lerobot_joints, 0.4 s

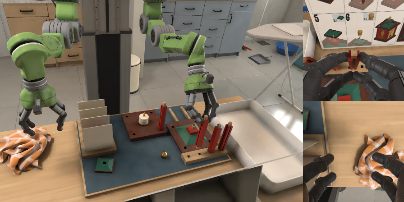R joints 14 15 76 19 124 143 -161, 578 -322 153, 0 0 -100, 2 -100 0, 62, tips 18 -39 147, 18 39 147, -18 39 146, -18 -39 147. L joints -2 -6 85 33 26 -85 112, 696 169 178, 65 -5 -76, -9 -100 0, 12, tips 19 14 146, 18 -14 146, -18 -5 145, -18 5 145. Torso joints 669. Base. Camera 1200 -234 679, -75 31 -59, 33 94 8
{"right_j1.pos": 14.0, "right_j2.pos": 15.2, "right_j3.pos": 76.2, "right_j4.pos": 19.1, "right_j5.pos": 123.9, "right_j6.pos": 142.8, "right_j7.pos": -161.4, "right_grip.pos": 49, "right_thumb_x.pos": 18.4, "right_thumb_y.pos": -39.3, "right_thumb_z.pos": 146.5, "right_index_x.pos": 18.4, "right_index_y.pos": 38.9, "right_index_z.pos": 146.6, "right_middle_x.pos": -18.4, "right_middle_y.pos": 39.2, "right_middle_z.pos": 146.5, "right_ring_x.pos": -18.4, "right_ring_y.pos": -39.0, "right_ring_z.pos": 146.7, "left_j1.pos": -1.9, "left_j2.pos": -6.1, "left_j3.pos": 84.9, "left_j4.pos": 33.2, "left_j5.pos": 26.4, "left_j6.pos": -84.7, "left_j7.pos": 111.5, "left_grip.pos": 9, "left_thumb_x.pos": 18.9, "left_thumb_y.pos": 13.9, "left_thumb_z.pos": 146.1, "left_index_x.pos": 18.4, "left_index_y.pos": -13.7, "left_index_z.pos": 145.9, "left_middle_x.pos": -18.4, "left_middle_y.pos": -4.9, "left_middle_z.pos": 145.1, "left_ring_x.pos": -18.4, "left_ring_y.pos": 4.9, "left_ring_z.pos": 145.1, "t1.pos": 668.8, "forward.pos": 0.0, "left.pos": 0.0, "turn_left.pos": 0.0}

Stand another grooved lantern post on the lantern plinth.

{"right_j1.pos": 14.0, "right_j2.pos": 15.4, "right_j3.pos": 76.0, "right_j4.pos": 19.1, "right_j5.pos": 124.0, "right_j6.pos": 142.7, "right_j7.pos": -161.4, "right_grip.pos": 50, "right_thumb_x.pos": 18.4, "right_thumb_y.pos": -39.5, "right_thumb_z.pos": 146.5, "right_index_x.pos": 18.4, "right_index_y.pos": 39.3, "right_index_z.pos": 146.6, "right_middle_x.pos": -18.4, "right_middle_y.pos": 39.5, "right_middle_z.pos": 146.1, "right_ring_x.pos": -18.4, "right_ring_y.pos": -39.3, "right_ring_z.pos": 146.7, "left_j1.pos": 0.4, "left_j2.pos": -10.7, "left_j3.pos": 89.5, "left_j4.pos": 34.8, "left_j5.pos": 49.3, "left_j6.pos": -94.2, "left_j7.pos": 87.5, "left_grip.pos": 0, "left_thumb_x.pos": 18.9, "left_thumb_y.pos": -5.9, "left_thumb_z.pos": 137.0, "left_index_x.pos": 18.4, "left_index_y.pos": 14.9, "left_index_z.pos": 131.2, "left_middle_x.pos": -18.4, "left_middle_y.pos": 19.8, "left_middle_z.pos": 129.5, "left_ring_x.pos": -18.4, "left_ring_y.pos": -19.8, "left_ring_z.pos": 129.5, "t1.pos": 668.9, "forward.pos": 0.0, "left.pos": -0.1, "turn_left.pos": 0.0}
